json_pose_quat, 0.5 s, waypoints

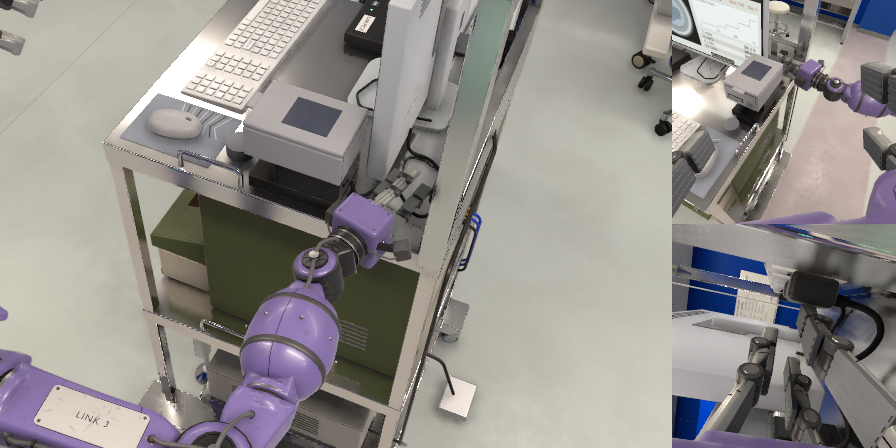R 817 -204 146, 94 34 0, 0 0 -100, 14. L 375 88 450, 74 -50 -46, -41 -87 29, 128. Camera 179 -829 1079, 40 50 -77, 83 -56 6
{"right": {"position": [0.817, -0.204, 0.146], "rotation": [0.580, -0.578, 0.408, -0.404], "gripper": 0.014}, "left": {"position": [0.375, 0.088, 0.450], "rotation": [0.232, 0.845, -0.115, 0.467], "gripper": 0.128}}

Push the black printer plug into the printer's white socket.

{"right": {"position": [0.835, -0.236, 0.145], "rotation": [0.575, -0.574, 0.413, -0.413]}, "left": {"position": [0.372, 0.091, 0.451]}}
